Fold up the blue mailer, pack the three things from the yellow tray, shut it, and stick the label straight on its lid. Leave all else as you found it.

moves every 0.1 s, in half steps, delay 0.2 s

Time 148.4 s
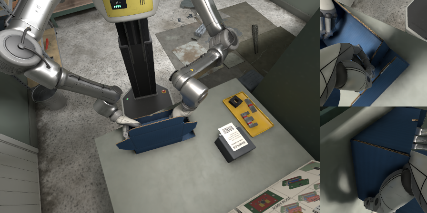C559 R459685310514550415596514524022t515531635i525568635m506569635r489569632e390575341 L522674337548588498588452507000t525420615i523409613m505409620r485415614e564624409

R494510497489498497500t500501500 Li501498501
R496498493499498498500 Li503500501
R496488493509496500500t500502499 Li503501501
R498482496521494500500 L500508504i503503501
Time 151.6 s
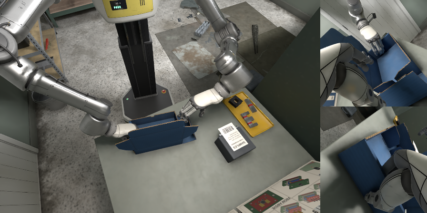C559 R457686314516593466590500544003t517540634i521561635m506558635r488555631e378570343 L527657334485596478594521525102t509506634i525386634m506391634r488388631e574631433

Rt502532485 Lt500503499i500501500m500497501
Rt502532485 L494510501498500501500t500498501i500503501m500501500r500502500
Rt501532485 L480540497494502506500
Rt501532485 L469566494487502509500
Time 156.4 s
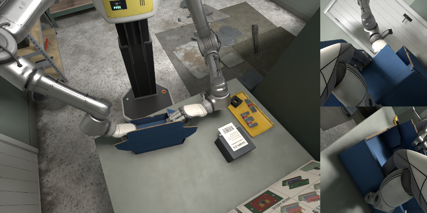C559 R457686314516593466590500544003t517539634i521560635m505557635r488554631e378570343 L507671328446574461575564517072t511495634i525406636m506406635r489401631e555646436

Rt494532485 L496498502498502505500t500489500i500504500m500501500r500502500
Rt494532485 L496494502497502511500t500498500i500501500m500499500r500501500
Rt494532485r501496498 L498492501497500515500t500501500i500499500m500498500r500499500
Rt494532485 L499492503495500516500i500498500m500497500
Rt494532485 L499492503495500516500t500499500i500498500m500497500r500498500
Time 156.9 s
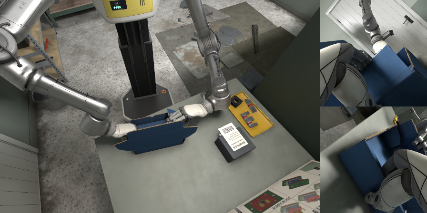C559 R457686313516593466590500544003t517539634i521560635m505557635r488554631e378570343 L507670328442571460571568516075t511498634i525406636m506407635r489401631e554647436

Rt494532485 L499492503496502518500i500498500r500498500
Rt494532485 L498494501497502515500t500500501i500496500m500495500r500495500
Rt494532485 L498496501t500501501i500494500m500494500r500495500
Rt494532485 Lr500497500
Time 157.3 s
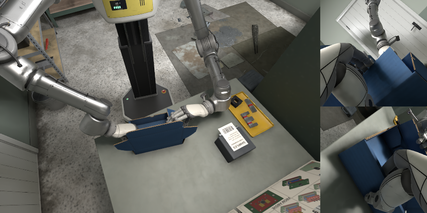C559 R457686313516593466590500544003t517539634i521560635m505557635r489554631e378570343 L507668328434563459564576514081t510501633i525403636m506403635r489397631e552648436

Rt493532485 Lr500501500
Rt493532485 Lr500502500
Rt493532485 Lt500501500m500501500
Rt493532485 Li500504500m500505500r500504500
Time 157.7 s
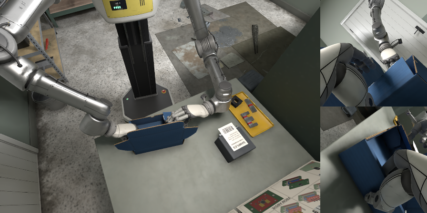C559 R457686314516593466590500544003t517539634i521560635m505557635r489554631e378570343 L507668328433562459563577514088t510503634i525399636m506398635r489395631e551648435

Rt493532485 L501500502i500507500m500508500r500507500
Rt493532485 L501502502501500497500i500510500m500510500r500510500
Rt493532485 L501502502t500499500i500510500m500506500r500510500
Rt493532485 L501502502i500504500m500505500r500505500
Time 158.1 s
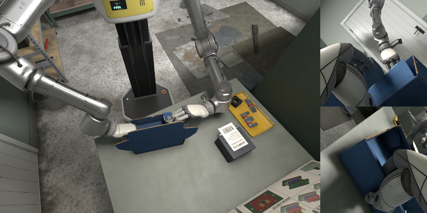C559 R457686314516593466590500544003t517539634i521560635m505557635r489554631e378570342 L507668328434563459563576514083t510505634i525406636m506406635r489403631e551648435

Rt493532485 L501502502501500497500i500504500m500504500r500505500
Rt493532485 L501502502t500492502m500502500r500506500
Rt493532485 L501502502t500491502i499502500
Rt493532485 L499502503499502498500t500490501i499503500m500501500r500505500
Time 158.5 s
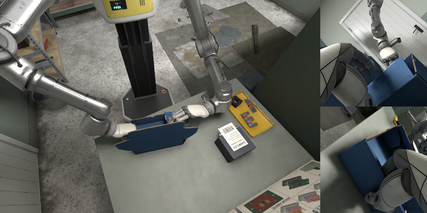C559 R457686314516593466590500544003t517539634i521560635m505557635r489554631e378570342 L507669328435564459565575514076t510504634i525412636m506412635r489411631e552647435

Rt493532485 L498502501t500493500
Rt493532485 L500502500501500497500t500495500
Rt493532485 L501502502t500495500i500502500m500502500r500502500
Rt494532485 L501502502501500497500t500495500i500502500m500503500r500503500
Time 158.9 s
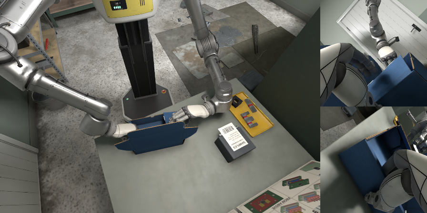C559 R457686314516593466590500544003t517539634i521560635m505557635r489554631e378570342 L508670328436565460566574514067t511497635i524415636m506412635r489416631e552647435

Rt494532485 L501502502t500495500
Rt494532485 L501502502t500495500i500503500m500503500r500503500
Rt494532485 L501502502501502497500t500495499i500503499m500503499r499503500
Rt494532485 Lt500495499i500504499m500503499r499503500
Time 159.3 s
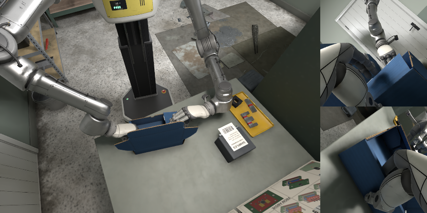C559 R457686314516593466590500544003t517539634i521560635m505557635r489554631e378570343 L508671328437566460567573514062t511494635i524417636m506415635r489418631e553647435

Rt494532485 Lt500494500i500504500m500504500r500504500
Rt494532485 Lt501493500i501493501m500495501r500491500
Rt494532485 Lt501493500
Rt494532485 Lt501493500
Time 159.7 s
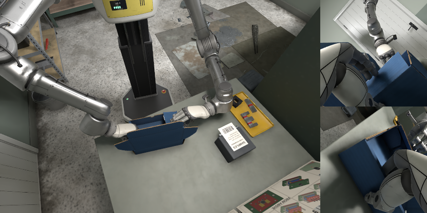C559 R457686314516593466590500544003t517539634i521560635m505557635r489554631e378570342 L508671328437567461568572514054t512490634i524421635m506419635r489422631e553646434

Rt494532485 L497500504499500498500t500496500i500505500m500503500r500502500
Rt494532485 L496500502502500490500t500492499i499509499m500506499r500508500
Rt494532485 L496500500503500485500t500493499r500510500
Rt494532485 L495500498504500482500t500497500i500497500m500499500r500499500
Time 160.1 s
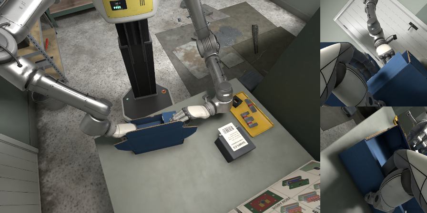C559 R457686314516593466590500544003t517539634i521560635m505557635r489554631e378570343 L508672328439569461570570514052t513486634i525419636m506417635r488416631e553646435

Rt494532485 L493502499504500482500t500498500i501500500m500500501r500499500
Rt494532485 L495500498503500480500t500493500i500504500m500501500r500502500
Rt494532485 L496502500505502479500t500492499r500507500
Rt494532485 L496502500508502480500t500492499i500505499m500503499r500506500
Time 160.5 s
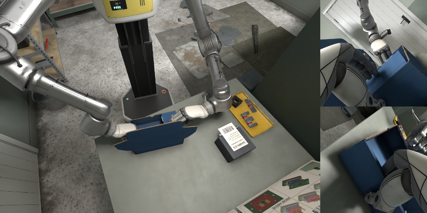C559 R457686314516593466590500544003t517539634i521560635m505557635r489554631e378571343 L508672328447577463578561516049t513484634i525419635m506417636r488418631e556645434

Rt494532485 L495500498508502480500t500493499i500504499m500503499r500505500
Rt494532485 L496502500508502480500t500494500m500503500
Rt494532485 L494502501508502480500t500494500
Rt494532485 L496504500506502481500t500494499i500502500m500502500r500502500
